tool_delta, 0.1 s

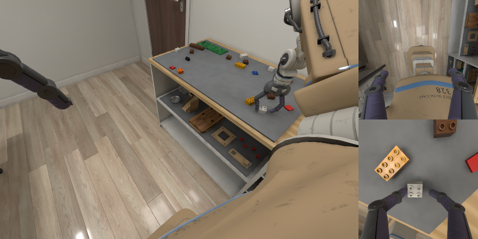R 398 478 498, 0 100 0, 94 0 -33, 46, tips 0 -32 146, 0 31 146. L -199 112 88, 0 100 0, 79 0 62, 126, tips 0 75 146, 0 -74 147. Base. Head -38 48. Camera 511, 0 74 67, 100 0 0

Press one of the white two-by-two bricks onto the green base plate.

R501500491500500500501t500500500i500500500 L500500500500500500500 B500500500
